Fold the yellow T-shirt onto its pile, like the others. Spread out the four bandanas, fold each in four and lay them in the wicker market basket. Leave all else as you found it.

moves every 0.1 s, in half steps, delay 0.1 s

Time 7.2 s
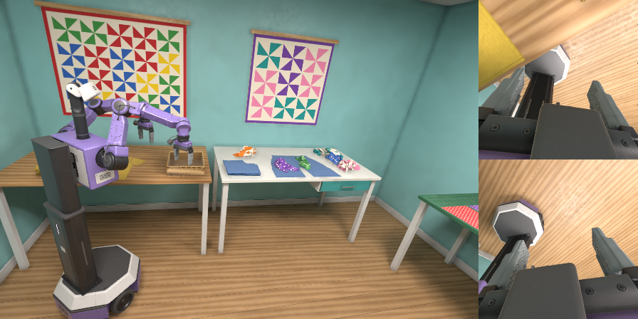C523 R430643566500600500588500452094e348571565 L349640634500600500588500452094e268592645

B500500574
R498498500 B500500579
L499500502 B500500582
B500500583
B500500581
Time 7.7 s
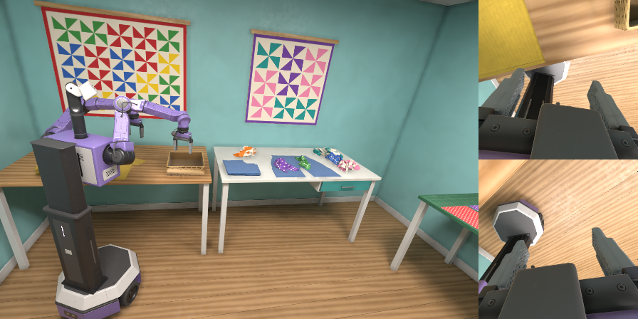C523 R420642605500600500598500478094e341571582 L324640649500600500598500478094e243592638

B500500578
B500500573
B500500567
B500500559
L502500500 B500500549
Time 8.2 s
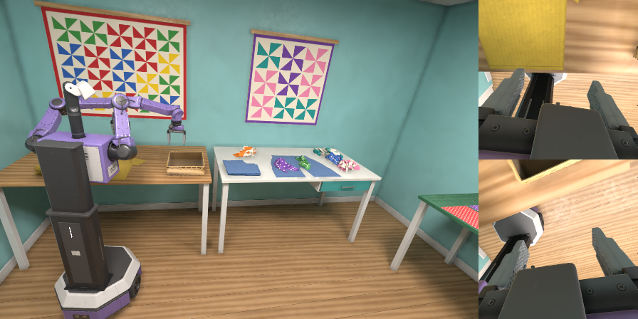C523 R401642639500600500600500505094e331571596 L296640656500600500600500504094e221592623

R501500498 B500500538
B500500527
R503500497 L504500499 B500500515
R503500497
hold
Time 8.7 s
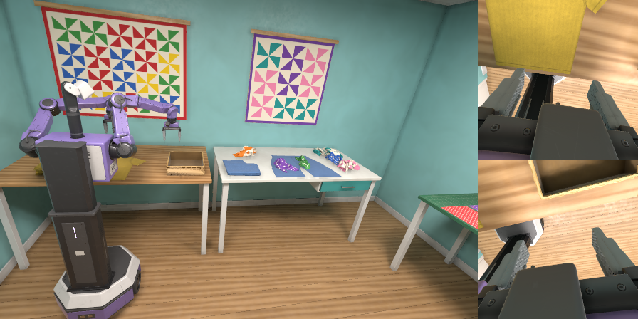C523 R391642650500600500599500515094e324571602 L285640656500600500599500515094e212592615

hold
hold
R500500500
hold
hold
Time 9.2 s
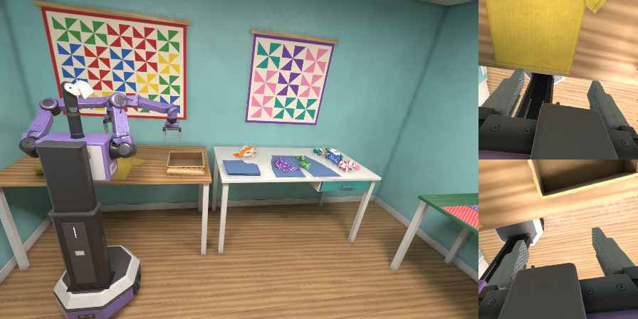C523 R391642650500600500599500515094e324571602 L285640656500600500599500515094e213592615

hold
hold
R497508497496500501500
R494522493490500501500e509500504
R491538488482498501500e517500508
R488554485473496499500e525498510
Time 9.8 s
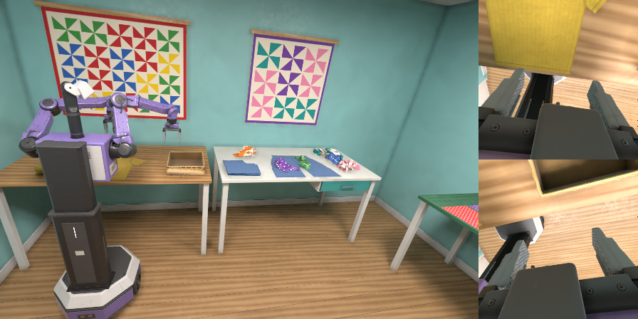C523 R391644649500600496599501515094e325571602 L285640656500600500599500515094e213592615

R482566480465494499500e531500517
R477578475460490496500e538500521
R475584473457486492500e543502522
R471586474456478490500e550504525
R468586481459472486500e556508525
